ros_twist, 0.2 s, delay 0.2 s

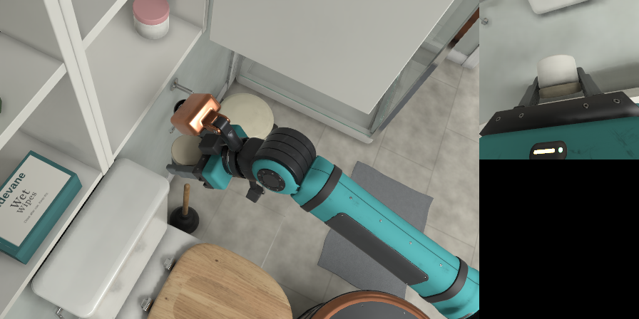R 790 -64 417, 78 1 -63, -1 100 0, 65. Camera 623 278 1189, 8 -44 -89, -89 -43 13

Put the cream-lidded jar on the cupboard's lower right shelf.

twist: {linear: {x: 0.025, y: -0.085, z: 0.207}, angular: {x: 0.01, y: 0.00, z: -0.06}}
gripper: {position: 0.055}
